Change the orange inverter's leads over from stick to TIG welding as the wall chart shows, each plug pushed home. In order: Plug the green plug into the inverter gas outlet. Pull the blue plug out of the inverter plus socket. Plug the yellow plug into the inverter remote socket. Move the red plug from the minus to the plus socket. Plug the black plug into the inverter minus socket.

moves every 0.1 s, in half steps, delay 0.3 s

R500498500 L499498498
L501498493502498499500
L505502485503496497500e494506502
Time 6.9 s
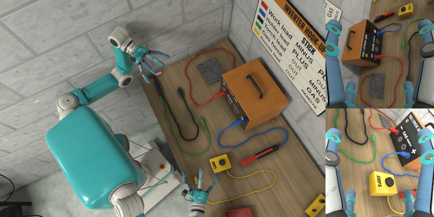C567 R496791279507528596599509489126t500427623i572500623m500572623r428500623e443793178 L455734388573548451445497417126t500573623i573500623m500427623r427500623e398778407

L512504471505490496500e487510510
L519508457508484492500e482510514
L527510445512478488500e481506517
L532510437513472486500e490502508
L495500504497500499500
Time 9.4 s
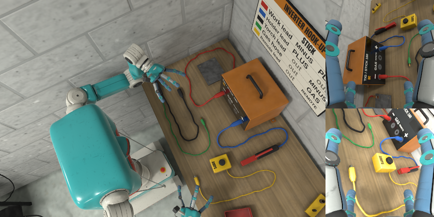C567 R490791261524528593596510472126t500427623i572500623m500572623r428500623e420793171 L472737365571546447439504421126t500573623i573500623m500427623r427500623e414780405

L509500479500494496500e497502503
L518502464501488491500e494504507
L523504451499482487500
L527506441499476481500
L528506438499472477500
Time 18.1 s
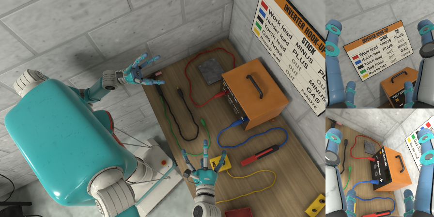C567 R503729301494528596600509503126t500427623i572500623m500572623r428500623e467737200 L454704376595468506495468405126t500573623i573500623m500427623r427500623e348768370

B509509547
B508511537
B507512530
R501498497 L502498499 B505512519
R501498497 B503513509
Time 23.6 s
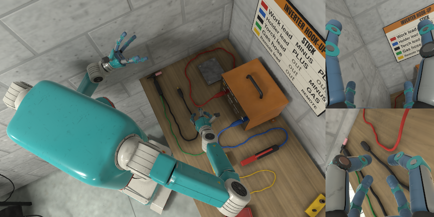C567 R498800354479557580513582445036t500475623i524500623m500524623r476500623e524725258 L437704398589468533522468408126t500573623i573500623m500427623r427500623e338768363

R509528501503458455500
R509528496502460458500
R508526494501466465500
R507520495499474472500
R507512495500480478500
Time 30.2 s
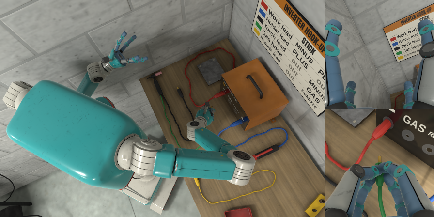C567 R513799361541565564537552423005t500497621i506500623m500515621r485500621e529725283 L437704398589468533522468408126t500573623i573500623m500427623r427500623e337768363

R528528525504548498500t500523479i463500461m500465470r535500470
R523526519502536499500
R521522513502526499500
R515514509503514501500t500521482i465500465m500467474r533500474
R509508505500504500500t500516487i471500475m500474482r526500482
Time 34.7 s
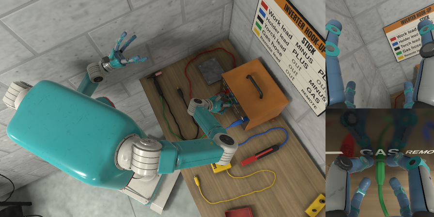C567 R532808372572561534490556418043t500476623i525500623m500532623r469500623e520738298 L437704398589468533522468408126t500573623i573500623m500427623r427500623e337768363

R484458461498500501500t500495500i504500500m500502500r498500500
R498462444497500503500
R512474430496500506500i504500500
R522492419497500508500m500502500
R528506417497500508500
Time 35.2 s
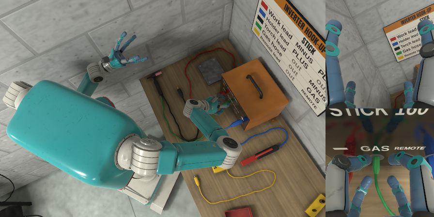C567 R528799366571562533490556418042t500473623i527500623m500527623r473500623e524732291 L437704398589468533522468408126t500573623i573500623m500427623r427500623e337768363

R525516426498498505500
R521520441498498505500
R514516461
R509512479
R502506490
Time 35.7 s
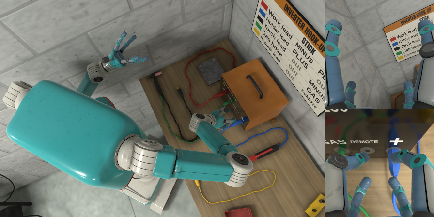C567 R534799345567567532487552416047t500470623i530500623m500530623r471500623e529723274 L437704398589468533522468408126t500573623i573500623m500427623r427500623e337768363

hold
hold
hold
R508502503
R516508508
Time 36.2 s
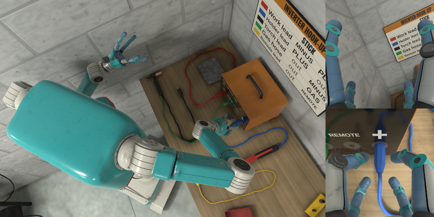C567 R535802341566568531487552416047t500470623i530500623m500530623r471500623e529723273 L437704398589468533522468408126t500573623i573500623m500427623r427500623e337768363

R525514513
R530518514500502500500
R527518513
R519516509
R510512504
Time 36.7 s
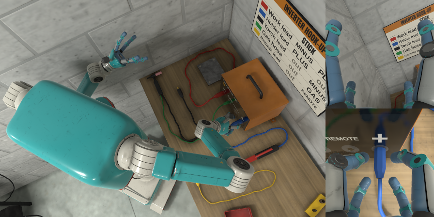C567 R540805343566568531487552415047t500470623i530500623m500530623r471500623e528724275 L437704398589468533522468408126t500573623i573500623m500427623r427500623e337768363

R505506502
hold
hold
R499498498t500504500i496500500m500496500r504500500
Rt500505500i495500500m500495500
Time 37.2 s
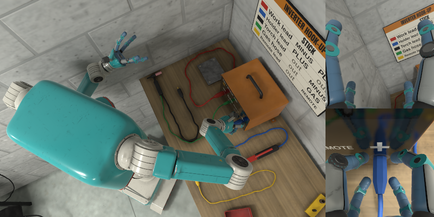C567 R544809345566568531486552416047t500470623i530500623m500530623r471500623e528726276 L437704398589468533522468408126t500573623i573500623m500427623r427500623e337768363

Rt500505500i495500500m500495500r504500500
Rt500505500i495500500m500495500r504500500
Rt500505500i495500500m500495500r504500500
Rt500505500i495500500m500495500r504500500
Rt500505500i495500500m500499500r505500500
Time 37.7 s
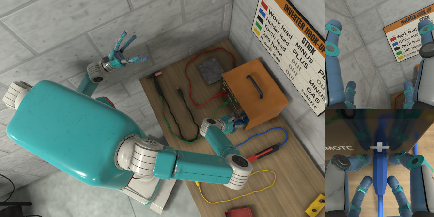C567 R544809345566568531486552416038t500475623i526500623m500526623r474500623e528726276 L437704398589468533522468408126t500573623i573500623m500427623r427500623e337768363

Rt500505500i495500500r499500500
Rt500505500i495500500m500500499r499500500
Rt500505500i495500500
Rt500505500i494500500
R500498500t500505500i494500500
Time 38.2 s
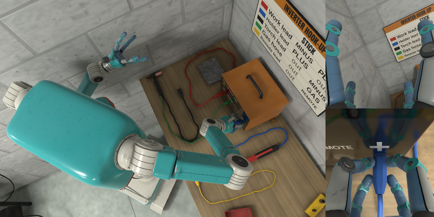C567 R543809344566568531486552416029t500482623i519500623m500524624r476500624e528726276 L437704398589468533522468408126t500573623i573500623m500427623r427500623e337768363

Rt500505500i494500500
Rt500505500i494500500
Rt500501500i494500500
Rt500506497i491500495m500491497r509500497
Rt500506496i491500494m500490496r510500496
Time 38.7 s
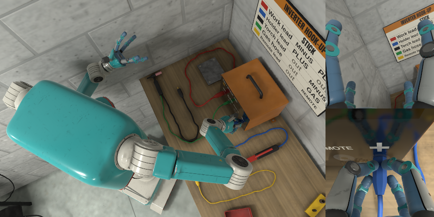C567 R544809345566568531486552416022t500489624i512500624m500524623r475500623e528726276 L437704398589468533522468408126t500573623i573500623m500427623r427500623e337768363

Rt500507497i491500495m500490497r510500497
Rt500506497i491500495m500491497r511500496
Ri489500494m500489496r512500496
Rt500506496i488500493m500488495r513500495
Rt500507496i487500492m500487495r514500494
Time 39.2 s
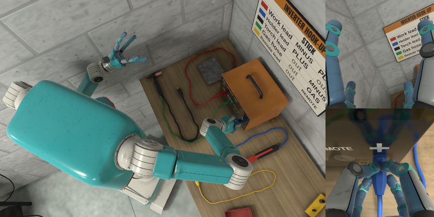C567 R544809345567568531486552416016t500493622i509500623m500522622r477500623e528726276 L437704398589468533522468408126t500573623i573500623m500427623r427500623e337768363

R495498498t500508496i485500491m500486494r515500493
R491498495i484500490m500484493r517500492
R484500492t500508495i483500489m500483492r518500491
R476500489t500509495i483501489m500482492r519500491
R467502483t500511493i482501489m500482491r520500490
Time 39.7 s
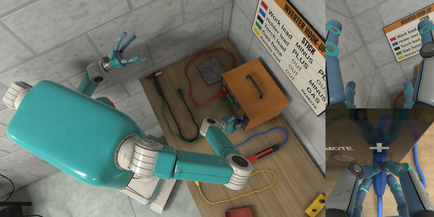C567 R544809344567568531486552416014t500494622i508500623m500521623r478500623e528726276 L437704398589468533522468408126t500573623i573500623m500427623r427500623e337768363

R460504478500496500500t500511493i481500487m500481490r521500489
R465514473502494495500t500512492i480500486m500479489r523500488
R485520476506492489500t500512492i480500486m500479489r523500488
R494532476507490486500t500513492i479500485m500477488r524500487
R500536478507490486500t500513491i478500484m500476487r525500486
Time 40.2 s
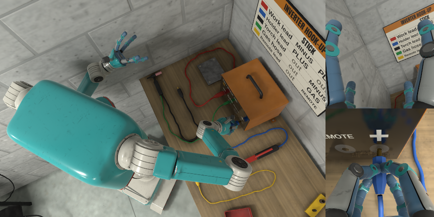C567 R537809341567567532488553416013t500495621i506500622m500521623r478500623e526728274 L437704398589468533522468408126t500573623i573500623m500427623r427500623e337768363

R497534484506492489500t500514491i477500483m500475486r526500485
R500528489503494492500t500514490i476500482m500474485r527500484
R500518496t500515489i475500480m500473483r528500483
R501508497i474500479r529500482
R499502498502500499500t500516488i473500478m500471481r530500481
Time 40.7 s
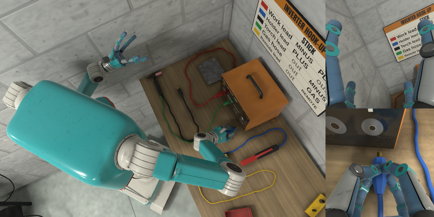C567 R536819336571557542501558419011t500496621i506500622m500520622r479500623e522735271 L437704398589468533522468408126t500573623i573500623m500427623r427500623e337768363

Ri472500477m500470480r531500480
Rt500517487i472500476m500469479r532500479
Rt500518486i471500474m500468478r533500478
Rt500514490i476500482m500474485r526500485
R499498498t500505497i491500495m500490496r510500496
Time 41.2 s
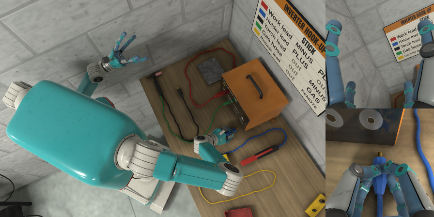C567 R536820336572555543503559419011t500496620i506500621m500520622r479500623e521736271 L437704398589468533522468408126t500573623i573500623m500427623r427500623e337768363

Rt500499500i501500500m500501500r499500500
R499496498t500498500i502500500m500502500r498500500
R499494498t500497500i503500500m500503500r497500500
R499492498t500496500i503500499m500504500r497500500
R498490496t500483501i516500500m500514500r488500499
R497486497t500479502i519500501m500517500r483500499
R497478497t500482501i517500501m500511500
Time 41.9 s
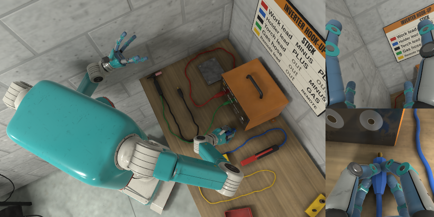C567 R536819336571555543503559419017t500493621i510500622m500523623r476500623e521736271 L437704398589468533522468408126t500573623i573500623m500427623r427500623e337768363

R494466496t500490501m500502500r495500500
R491456493500496500500i505500500m500495500r503500500
R484446483498490501500m500493500r507500500
R477440471496482502500t500502500i498500500m500497500r503500500
R467440453496470500500m500495500r509500500
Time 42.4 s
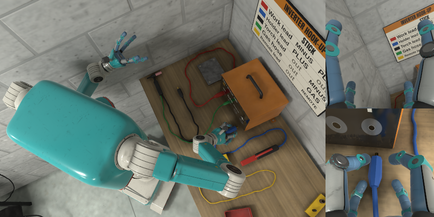C567 R535814335571556543503559419052t500471623i528500623m500536623r461500623e524731268 L437704398589468533522468408126t500573623i573500623m500427623r427500623e337768363

R459446439496460500500m500496500r504500500
R452458427494452500500m500496500r504500500
R447468420493446503500m500497500r504500500
R445480417493444503500t500503499i496500499m500497499r504500499
R444492413492444501500t500508497i488500496m500489496r511500497
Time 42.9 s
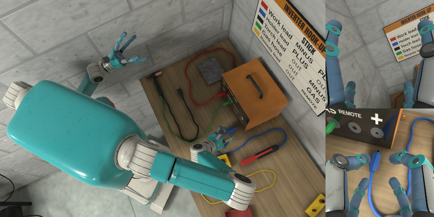C567 R526799324557558558524556420043t500473623i527500623m500529623r469500623e528711255 L437704398589468533522468408126t500573623i573500623m500427623r427500623e337768363

R442498414492444501500t500501500i498500500m500498500r501500500
R442502414493446503500t500504499i493500498m500492498r507500498
R443512416493446503500t500495502i507500502m500505502r497500502
R445522421492444501500
R451536430492446501500e501514502
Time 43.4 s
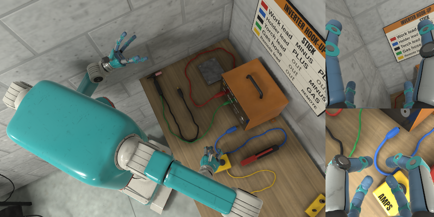C567 R509796300520565574560551439032t500477622i521500621m500522621r476500621e527695246 L437704398589468533522468408126t500573623i573500623m500427623r427500623e337768363

R456548436493450503500e500532504 Le500502500
R463548448494460502500
R470542459496470502500
R478530473498482501500
R489516485
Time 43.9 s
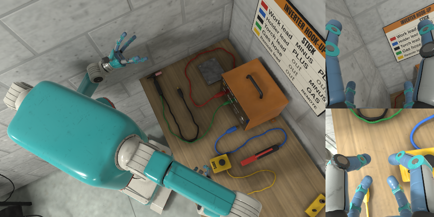C567 R495805280483570569582550470040t500473623i526500623m500526623r474500623e526699245 L437704398589468533522468408126t500573623i573500623m500427623r427500623e338768363

R495506493498498501500
hold
R500498500
hold
hold
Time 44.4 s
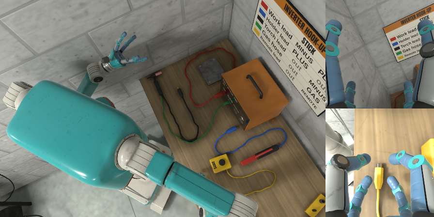C567 R491811275474571566584550479040t500473623i527500623m500526623r474500623e525704244 L437704398589468533522468408126t500573623i573500623m500427623r427500623e338768363

hold
hold
R503498501
hold
R500498500
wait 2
R499506498502502499500
R497516497502506499500
R497524497500508500500
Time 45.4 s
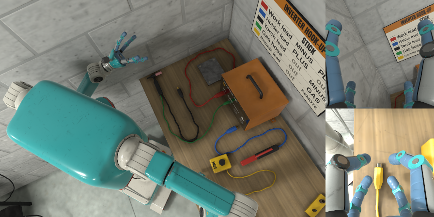C567 R491811275474571566584550479040t500473623i527500623m500526623r474500623e525704245 L437704398589468533522468408126t500573623i573500623m500427623r427500623e338768363

R497530499500506500500
R498528501500504500500
R498524501
R500516500
R500510500
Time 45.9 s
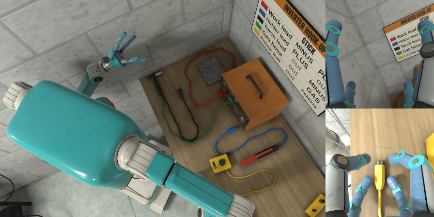C567 R490818274478570567583550475040t500473623i527500623m500526623r474500623e523711244 L437704398589468533522468408126t500573623i573500623m500427623r427500623e338768363

hold
Rm500502501r497500501
Rt500505500i496500500m500497501r502500501
hold
Rt500505500i496500500m500497501r503500501
Rt500505500i496500500m500496501r503500501
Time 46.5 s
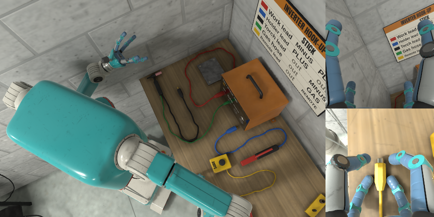C567 R490820274478571567583550475039t500473623i527500623m500525622r476500622e523713244 L437704398589468533522468408126t500573623i573500623m500427623r427500623e338768363

R500500500t500505500i496500500m500496500r503500500
Rt500505500i496500500m500501500r499500500
Rt500505500i496500500r498500500
Rt500505500i496500500
Rt500505500i495500500
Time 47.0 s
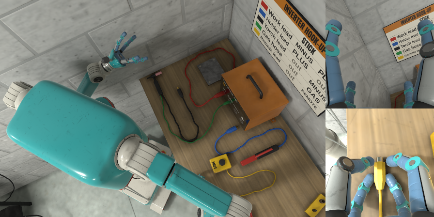C567 R490821274478571567583550475026t500481623i521500623m500520623r480500623e522714244 L437704398589468533522468408126t500573623i573500623m500427623r427500623e338768363

Rt500505500i495500500
Rt500505500i495500500
Rt500505500i495500500
Rt500505500i495500500
Rt500500499i495500500
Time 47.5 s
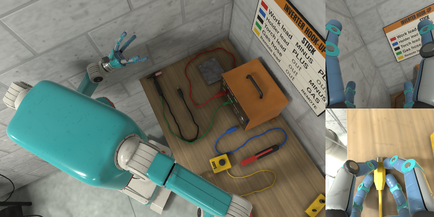C567 R490821274478571567583550475019t500489623i515500623m500521623r480500622e522714244 L437704398589468533522468408126t500573623i573500623m500427623r427500623e338768363

Ri495500500
Ri494500500
Rt500513494i484500490m500485494r515500494
Rt500523485i470500475m500470482r529500482
Rt500520487i473500477m500473484r527500484
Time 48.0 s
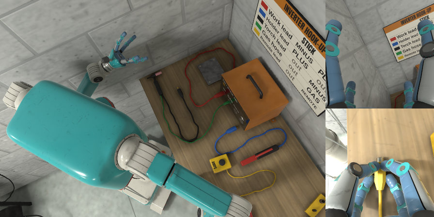C567 R490821274478570567583550475018t500490623i509500624m500521623r479500622e522714244 L437704398589468533522468408126t500573623i573500623m500427623r427500623e338768363

Ri473500477m500475484r527500483
Rt500519487i473500477m500475484
Ri472500477m500474483r528500482
Rt500520486i472500475m500473482r529500481
Rt500520485i471500474m500472481r529500480
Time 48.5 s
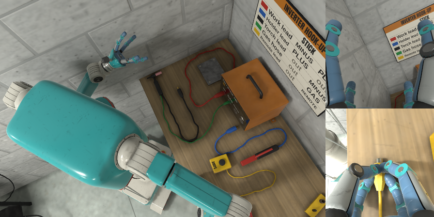C567 R490821275478570568583550475009t500495621i507500622m500517622r482500622e522714244 L437704398589468533522468408126t500573623i573500623m500427623r427500623e338768363

Rt500521484i470500473m500471480r530500479
R501498497t500522483i469500472m500470479r531500478
R501494497t500522482i469500470m500469477r532500477
R502482499499502498500t500522482i468500470m500468477r532500476
R503468507500506500500t500521483i469500471m500469477r531500477
R508454518502512499500t500517488i474500478m500474483r526500483
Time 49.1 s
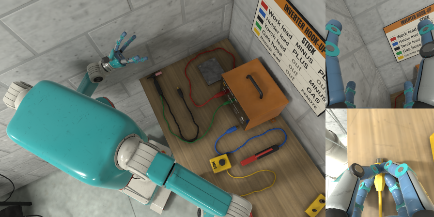C567 R490820275478570568583550475008t500496621i506500622m500517621r483500621e523713244 L437704398589468533522468408126t500573623i573500623m500427623r427500623e338768363

R514444529502520499500
R520440542504528498500
R524438557506536498500
R528446566506540500500
R532458571506540500500
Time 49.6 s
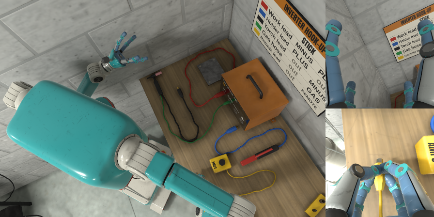C567 R493810280487570570580550465008t500497621i506500622m500518622r483500621e524703243 L437704398589468533522468408126t500573623i573500623m500427623r427500623e338768363

R537470578506542498500
R539484583504542498500e509520520
R538492586506542500500e508540529
R539496588506542498500
R539498588504542498500
